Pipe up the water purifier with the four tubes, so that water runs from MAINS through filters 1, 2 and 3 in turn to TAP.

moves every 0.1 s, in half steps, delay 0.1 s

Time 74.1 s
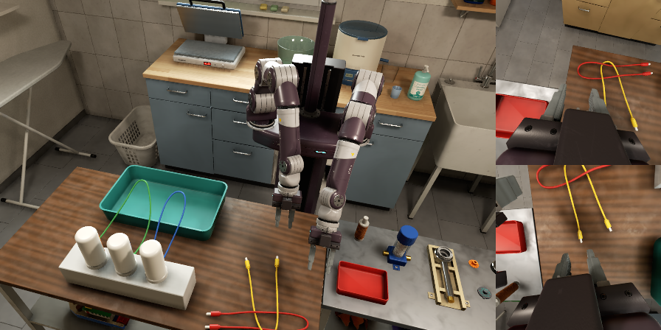C541 R538743445496595469401500514033e531634505 L561748402484579441403500526045e591655485

R495550491 L488564456500500500497
R496570489 L486570452
R497580488500498500500 L487568454498498501500
R496586486 L488568456
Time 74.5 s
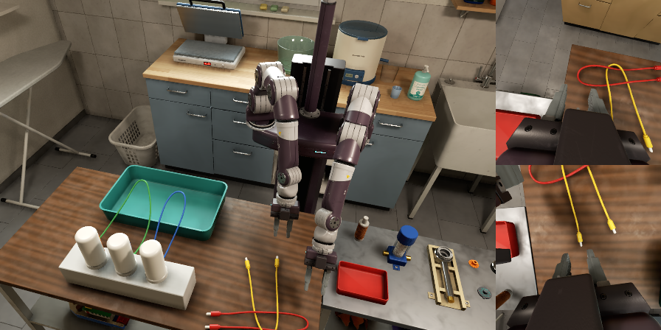C541 R537758442496595470401500513033e532645498 L558764390485579441403500525042e587673473

R496586486498498501500 L488566456
R496584486 L488564456
R495578484 L487560457
R497568483 L490552462
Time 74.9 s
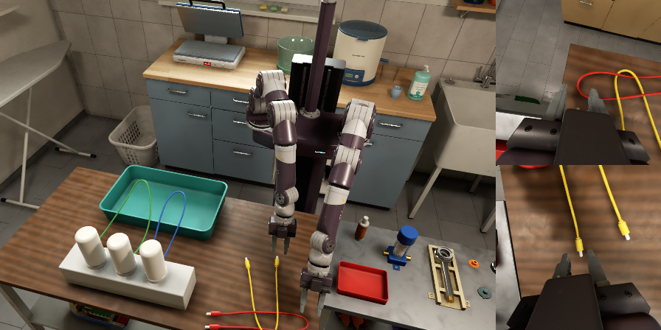C541 R536775439496595470401500512033e532659493 L555777381485579441403500525042e584685466

R496556486 L492544470
R497534490 L493526481
R500514496 L498510492
R500496507500500500500 L499498503500500500500
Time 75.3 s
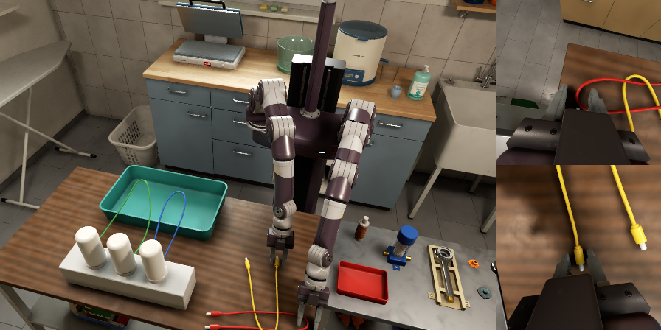C541 R536786436496595470401500512033e532671489 L554784376484579441403500525042e583696461

hold
hold
R501498502
hold
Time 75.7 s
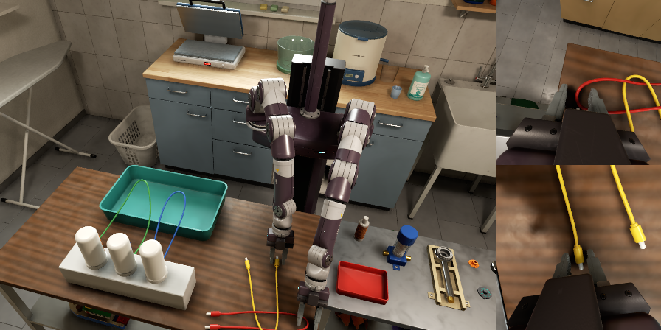C541 R536785437496595470401500512033e532671490 L554785376485579441403500525042e583696461

R499498503500500500467 L500498504500500500464
L500496504
hold
L500496504
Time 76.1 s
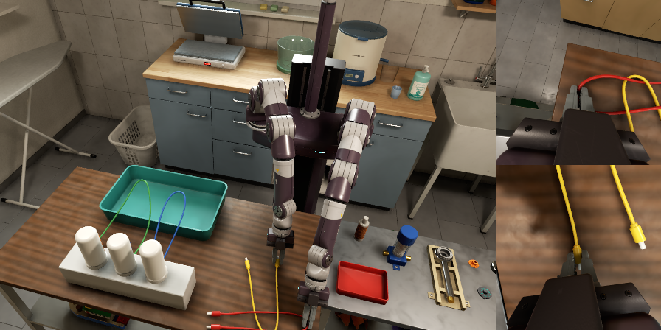C541 R536785437496595470401500512014e532671490 L554785376484579441403500525007e583696461

L502494503
L505482501497500499500
L511470498496500500500
L515460498496498500500
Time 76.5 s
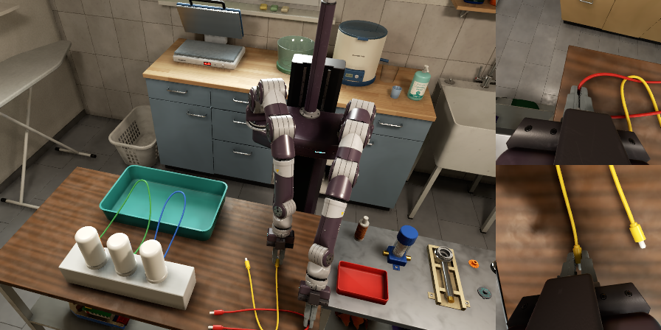C541 R536785436496595470401500512014e532671490 L555782376485579440403500525006e583694461

L518454499496498500500
L516448500494500501500
L517442502494500501500
L517434506494500501500
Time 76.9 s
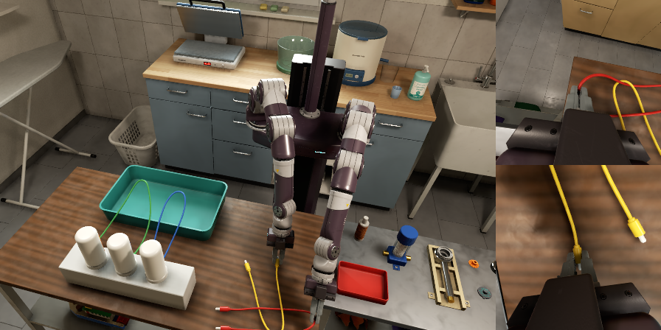C541 R536785437496595470401500512014e532671490 L559771375484576437403500525006e586684463

L517430509494500501500
L515426510494500501500
L515426510494498501500
L515424510494500501500
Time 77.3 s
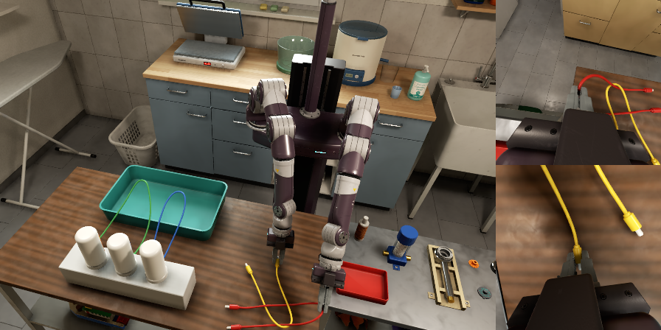C541 R536785437496595470401500512014e532671490 L562755376483572433403500525006e590672469

L515424510494500501500
L517424509494500501500
L515422510494500501500
L515420510492498502500
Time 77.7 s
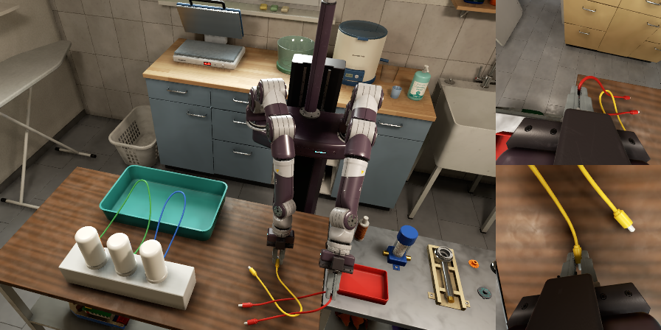C541 R536785436496595470401500512014e532671490 L566741378482569430403500525006e593663473

L515418510492498502500
L513416511494500501500
L512412509494500501500
L512410509494500501500
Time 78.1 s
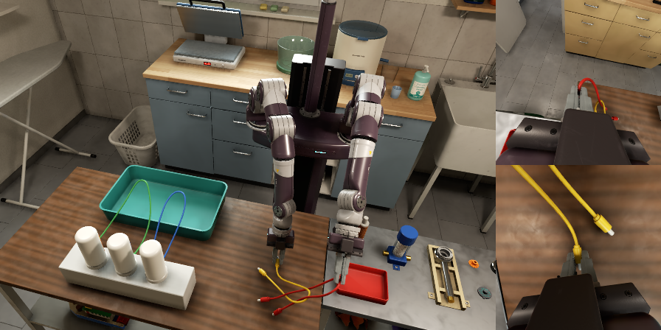C541 R536785436496595470401500512014e532671490 L569723380481565426403500525006e596651479

L512410509492500502500
L512410509492500502500
L511410512494500501500
L511414512494498501500
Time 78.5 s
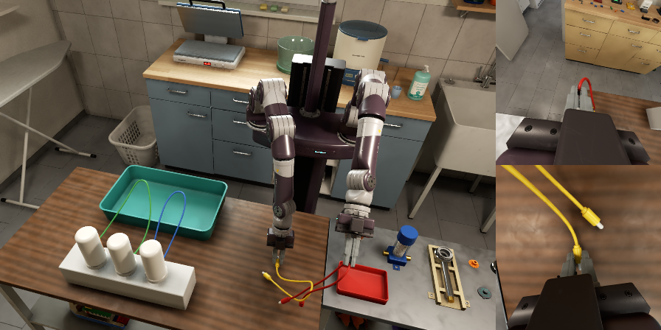C541 R536785436496595470401500512014e532671490 L572704381480561423403500525006e599637484

L509420508494498501500
L507440508496500500500
L505460504497500502500
L501476502
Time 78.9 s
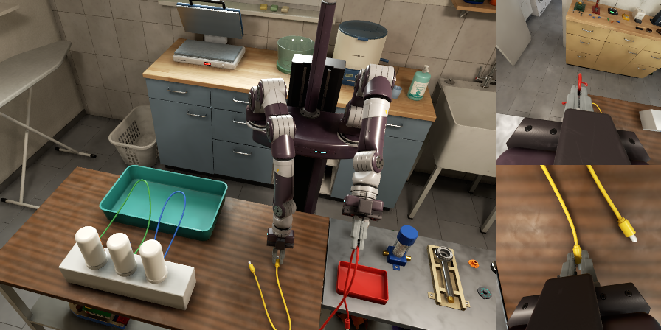C541 R536785437496595470401500512014e532671490 L574689383480558421403500525006e601625489

L499492503
hold
hold
hold
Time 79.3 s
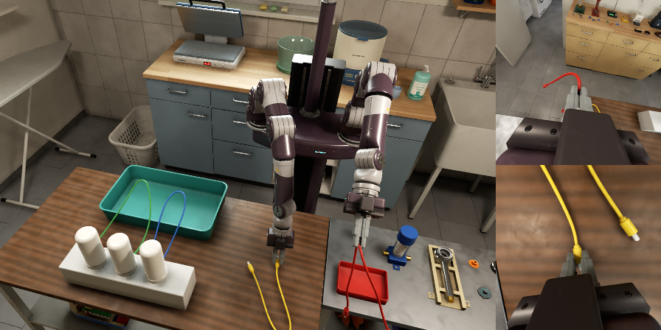C541 R536785437496595470401500512014e532671490 L574688383480557421403500524006e601623489

hold
R499498503 L498496504
hold
hold
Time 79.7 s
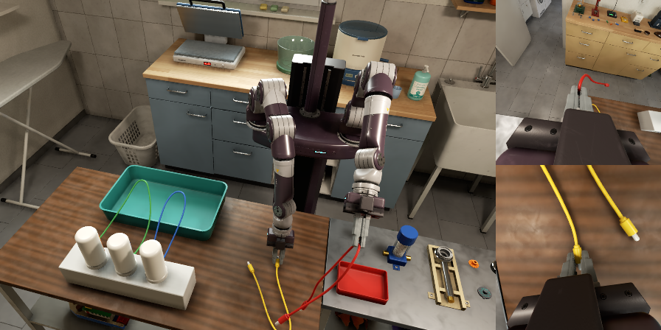C541 R536785437496595470401500512014e532671490 L574688383480557420403500524006e601623489

hold
hold
hold
hold
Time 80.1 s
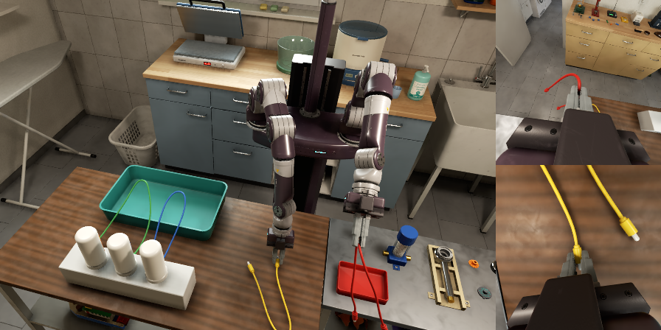C541 R536785437496595470401500512014e532671490 L574688383480557421403500524006e601623489

hold
hold
hold
hold
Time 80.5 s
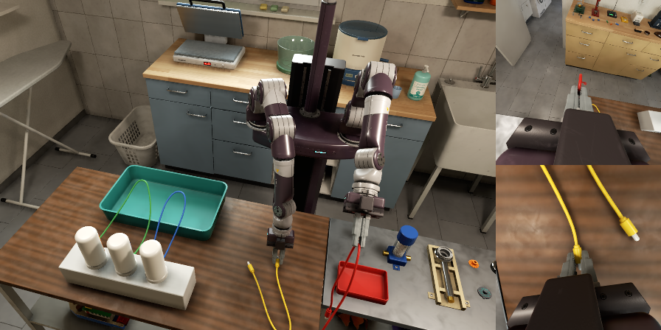C541 R536785437496595470401500512014e532671490 L574688383480557421403500524006e601623489

hold
hold
hold
hold
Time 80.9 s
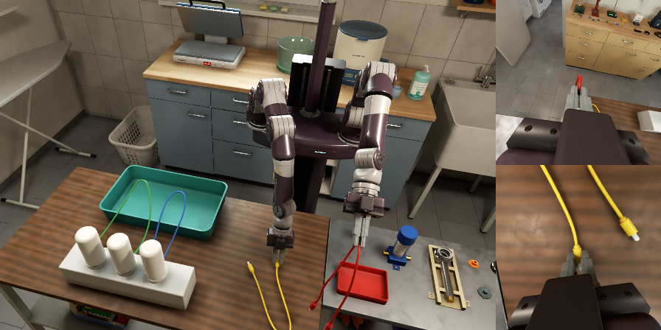C541 R536785437496595470401500512014e532671490 L574688383480557421403500524006e601623489

hold
hold
hold
hold
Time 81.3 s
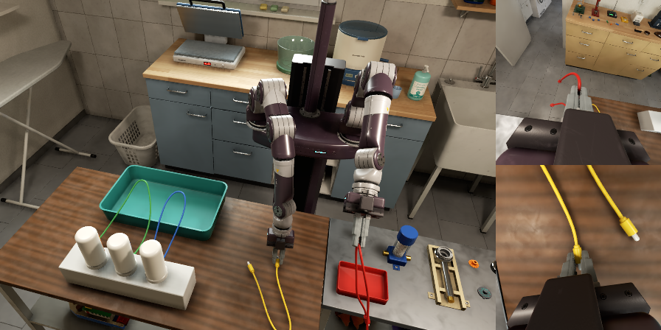C541 R536785437496595470401500512014e532671490 L574688383480557421403500524006e601623489

hold
hold
hold
hold
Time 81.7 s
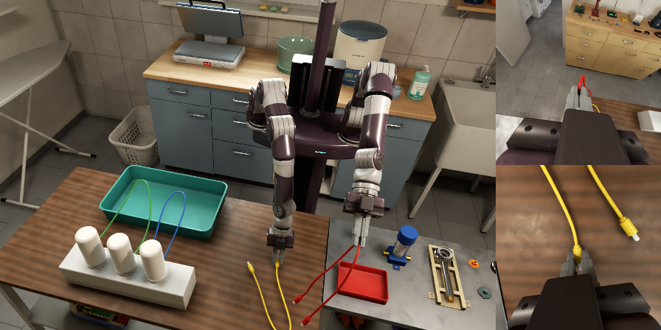C541 R536785437496595470401500512014e532671490 L574688383480557421403500524006e601623489

hold
hold
hold
hold
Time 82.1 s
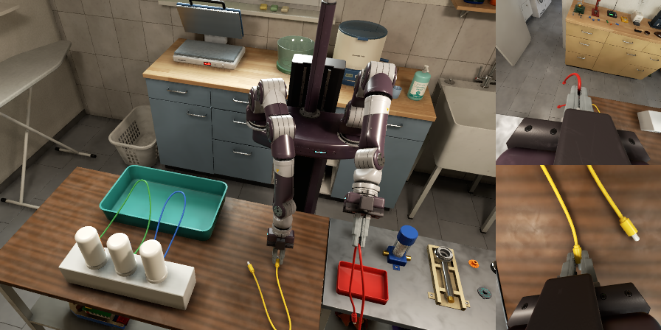C541 R536785437496595470401500512014e532671490 L574688383480557421403500524006e601623489

hold
hold
hold
hold
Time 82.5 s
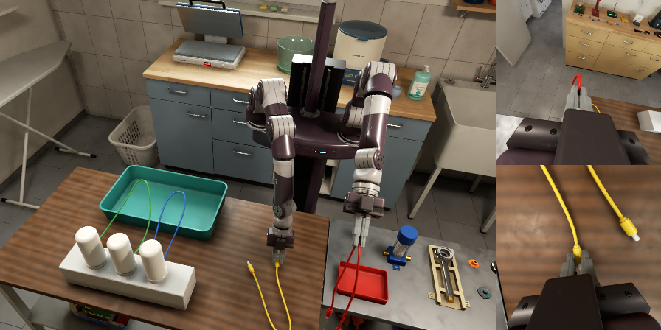C541 R536785437496595470401500512014e532671490 L574688383480557421403500524006e601623489

hold
hold
hold
hold
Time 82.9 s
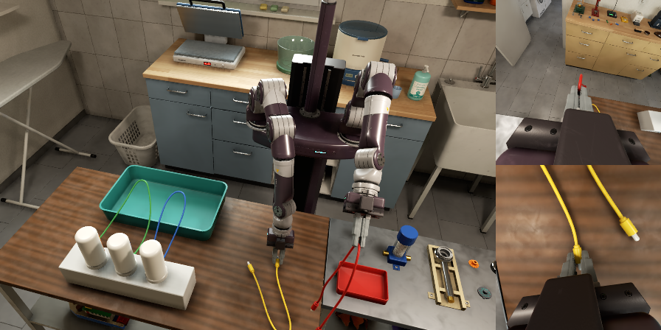C541 R536785437496595470401500512014e532671490 L574688383480557421403500524006e601623489

hold
hold
hold
hold
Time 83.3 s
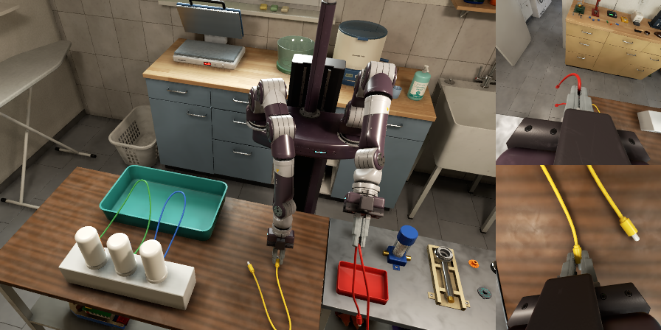C541 R536785437496595470401500512014e532671490 L574688383480557421403500524006e601623489

hold
hold
hold
hold
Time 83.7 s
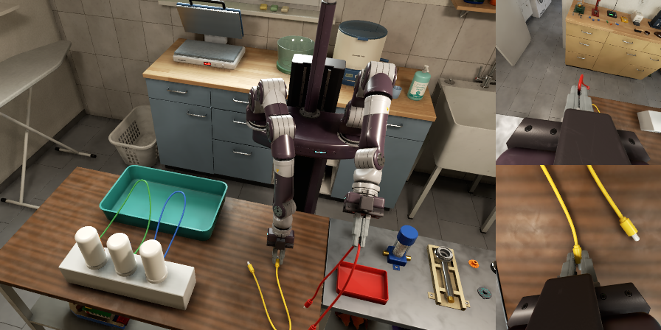C541 R536785437496595470401500512014e532671490 L574688383480557421403500524006e601623489

hold
hold
hold
hold
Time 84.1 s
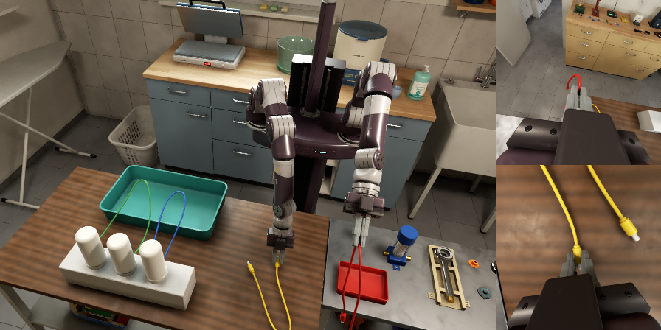C541 R536785437496595470401500512014e532671490 L574688383480557421403500524006e601623489

hold
hold
hold
hold
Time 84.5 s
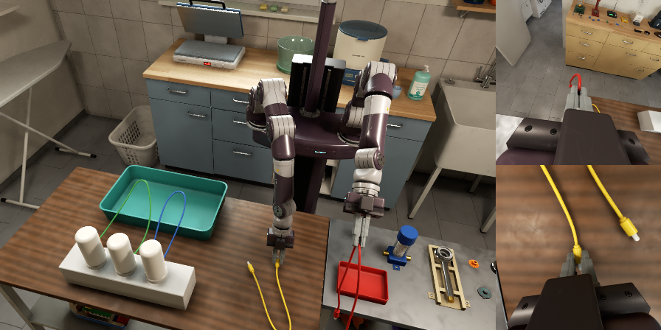C541 R536785437496595470401500512014e532671490 L574688383480557421403500524006e601623489

hold
hold
hold
hold
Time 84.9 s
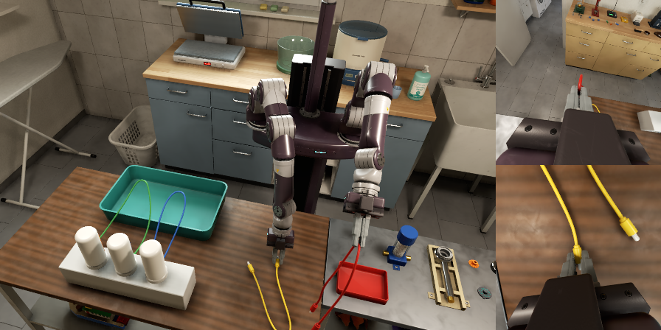C541 R536785437496595470401500512014e532671490 L574688383480557421403500524006e601623489

hold
hold
hold
hold
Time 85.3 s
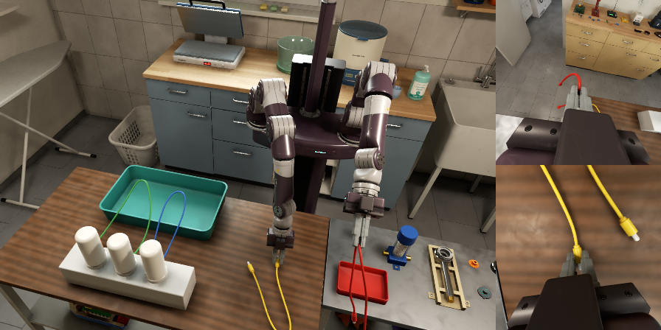C541 R536785437496595470401500512014e532671490 L574688383480557421403500524006e601623489

hold
hold
hold
hold
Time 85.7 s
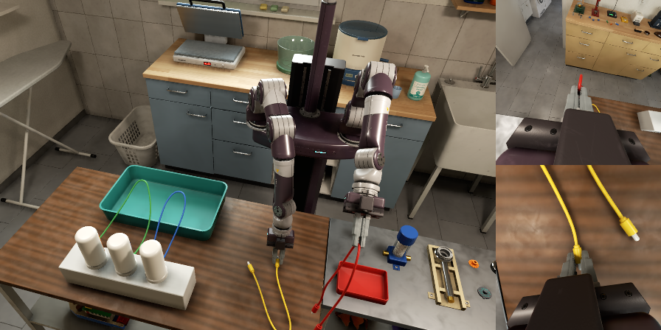C541 R536785437496595470401500512014e532671490 L574688383480557421403500524006e601623489

hold
hold
hold
hold
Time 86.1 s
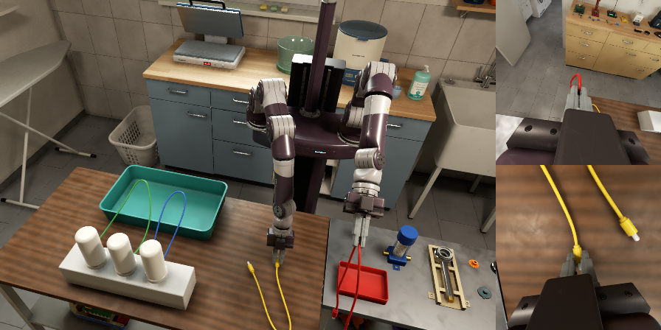C541 R536785437496595470401500512014e532671490 L574688383480557421403500524006e601623489

hold
hold
hold
hold
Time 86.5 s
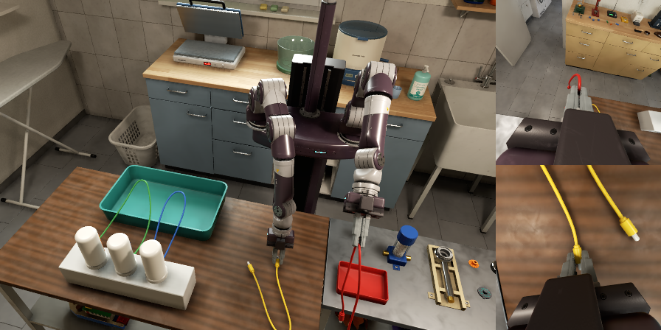C541 R536785437496595470401500512014e532671490 L574688383480557421403500524006e601623489

hold
hold
hold
hold
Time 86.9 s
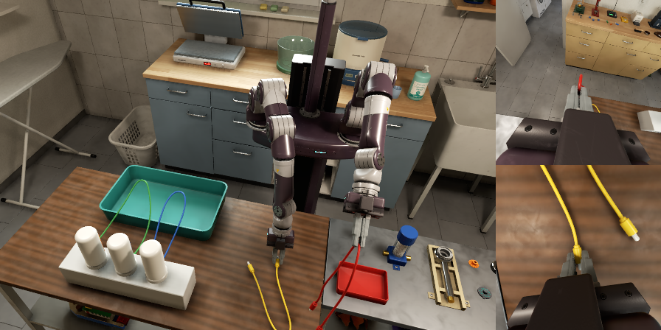C541 R536785437496595470401500512014e532671490 L574688383480557421403500524006e601623489

hold
hold
hold
hold
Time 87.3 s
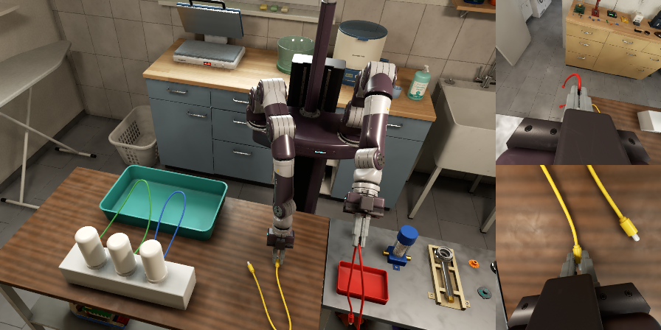C541 R536785437496595470401500512014e532671490 L574688383480557421403500524006e601623489

hold
hold
hold
hold
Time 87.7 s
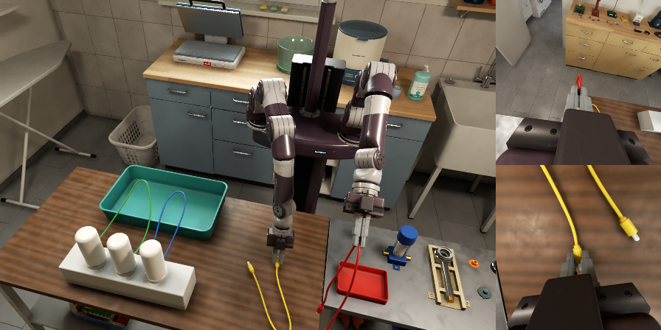C541 R536785437496595470401500512014e532671490 L574688383480557421403500524006e601623489

hold
hold
hold
hold
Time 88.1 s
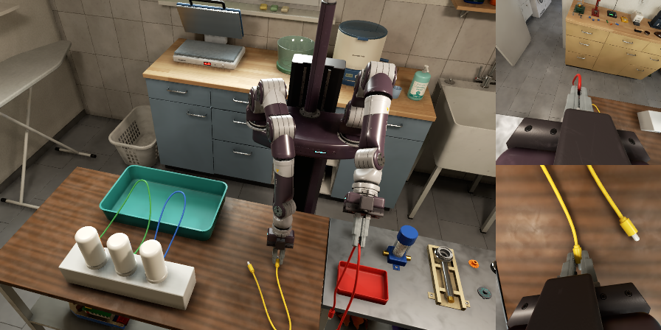C541 R536785437496595470401500512014e532671490 L574688383480557421403500524006e601623489

hold
hold
hold
hold
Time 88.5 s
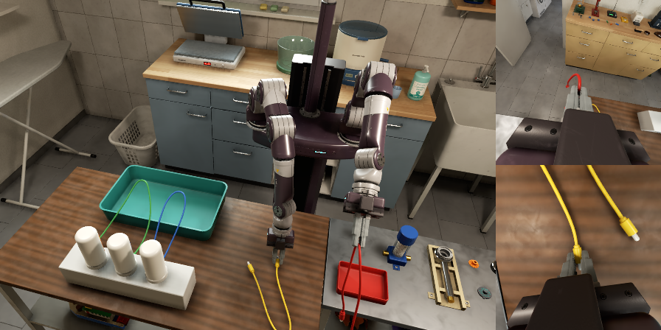C541 R536785437496595470401500512014e532671490 L574688383480557421403500524006e601623489

hold
hold
hold
hold
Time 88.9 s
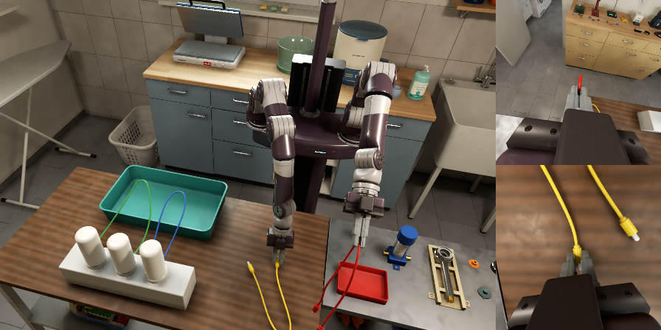C541 R536785437496595470401500512014e532671490 L574688383480557421403500524006e601623489

hold
hold
hold
hold
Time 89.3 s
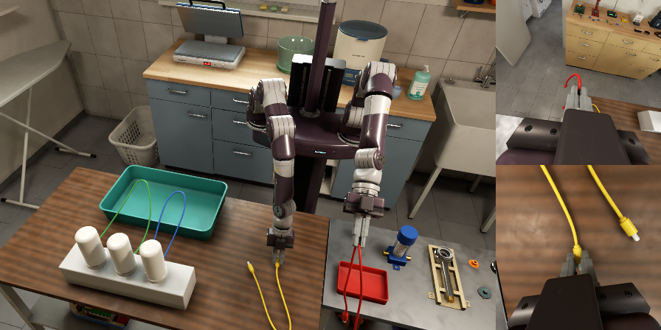C541 R536785437496595470401500512014e532671490 L574688383480557421403500524006e601623489

hold
hold
hold
hold
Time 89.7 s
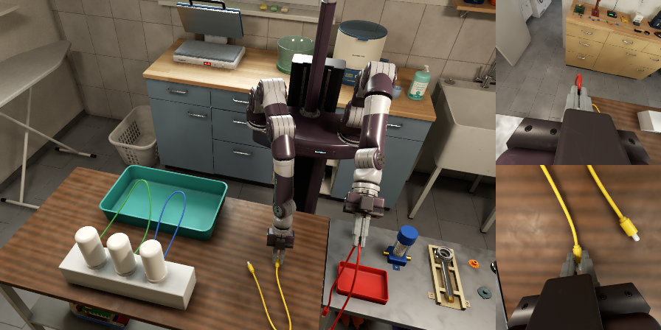C541 R536785437496595470401500512014e532671490 L574688383480557421403500524006e601623489

hold
hold
hold
hold
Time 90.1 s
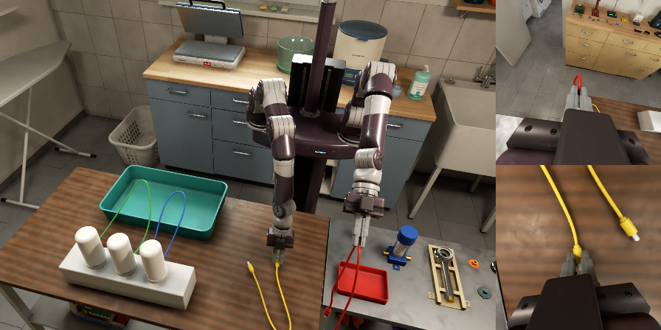C541 R536785437496595470401500512014e532671490 L574688383480557421403500524006e601623489

hold
hold
hold
hold
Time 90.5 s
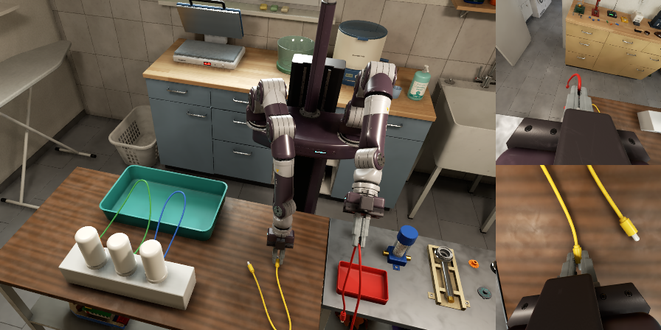C541 R536785437496595470401500512014e532671490 L574688383480557421403500524006e601623489

hold
hold
hold
hold
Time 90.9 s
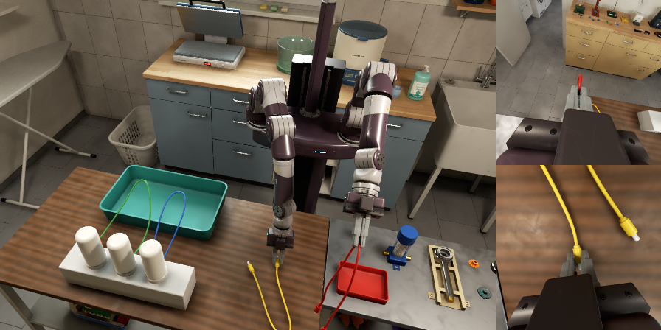C541 R536785437496595470401500512014e532671490 L574688383480557421403500524006e601623489

hold
hold
hold
hold
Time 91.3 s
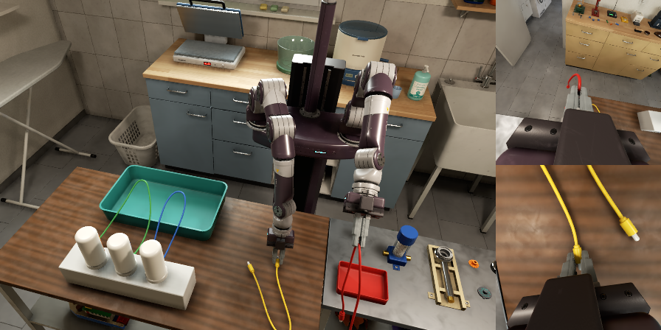C541 R536785437496595470401500512014e532671490 L574688383480557421403500524006e601623489

hold
hold
hold
hold
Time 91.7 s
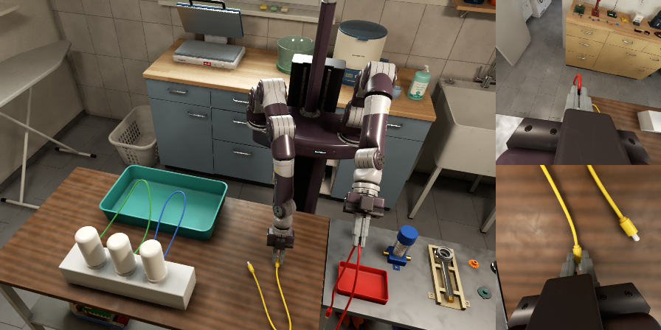C541 R536785437496595470401500512014e532671490 L574688383480557421403500524006e601623489

hold
hold
hold
hold
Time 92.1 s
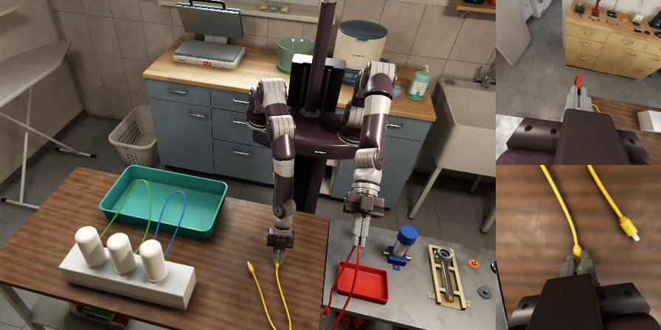C541 R536785437496595470401500512014e532671490 L574688383480557421403500524006e601623489

hold
hold
hold
hold
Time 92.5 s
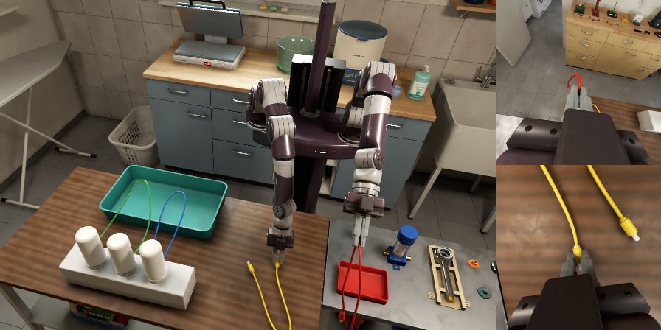C541 R536785437496595470401500512014e532671490 L574688383480557421403500524006e601623489

hold
hold
hold
hold
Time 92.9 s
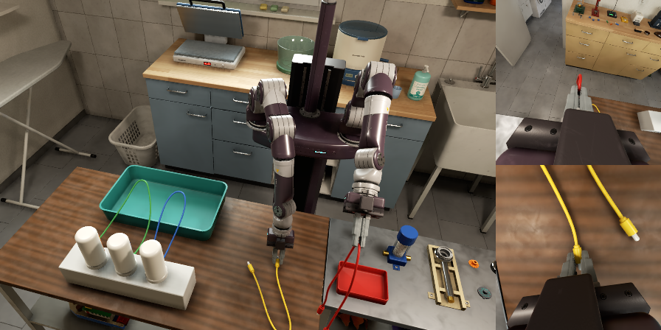C541 R536785437496595470401500512014e532671490 L574688383480557421403500524006e601623489

hold
hold
hold
hold
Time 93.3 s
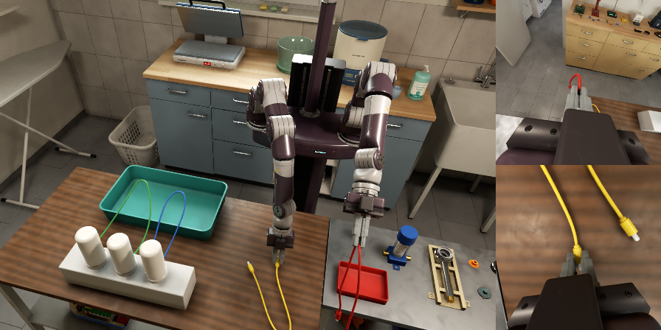C541 R536785437496595470401500512014e532671490 L574688383480557421403500524006e601623489

hold
hold
hold
hold
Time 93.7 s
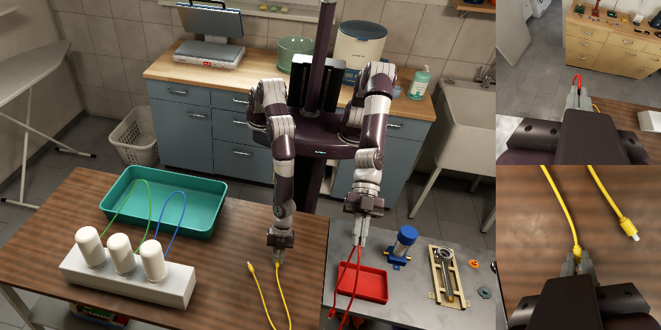C541 R536785437496595470401500512014e532671490 L574688383480557421403500524006e601623489

hold
R491486517500504500500 L488506507500498500500
R482478533502508499500 L476518514502494499500
R472482555504514500500 L465528523503488498500
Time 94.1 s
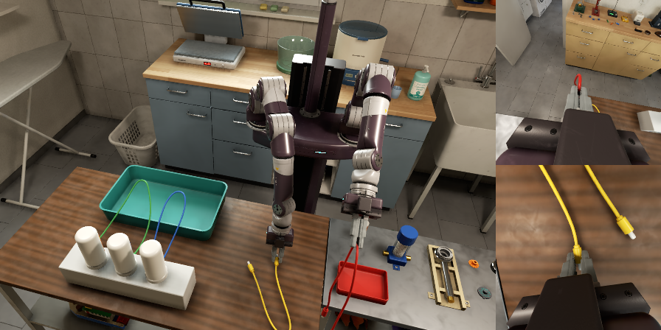C541 R534783440495595471401500515014e531668492 L572690384482558421403500522006e600627491

R461490573506520499500 L453538527506484499500e470546508
R455496579506520499500 L448546530508484498500
R455500582508522498500 L445550529508484498500
R458502580508522498500 L447550533507484500500
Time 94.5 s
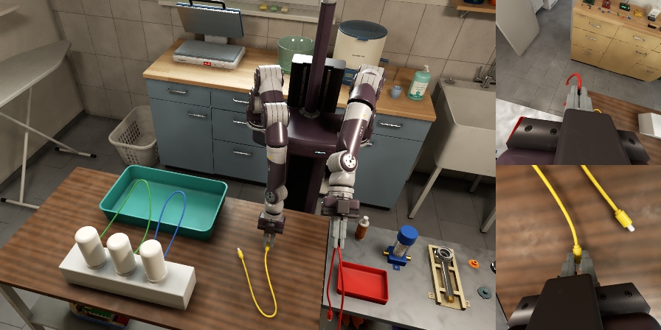C541 R526782454493597475404500528014e527665499 L562698389491562422401500512006e595634493

R461504576508520498500 L453554539510482501500
R470510556504514500500 L465556548512480500500
R482516536503510501520 L476562555512478500500
R492512518 L491564565513476502500
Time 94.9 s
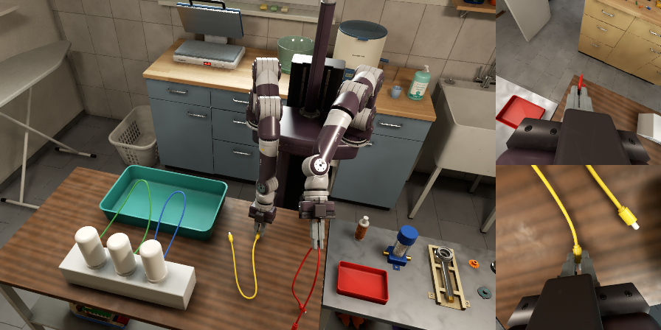C541 R519784468492598480408500540019e523663507 L553711398503568427400500497006e587641493

R500500507 L506564570515476503500
R504478507 L514564575515476503500
R505456509 L517564578515476503500
R499434505500498500500 L518564580515476503500
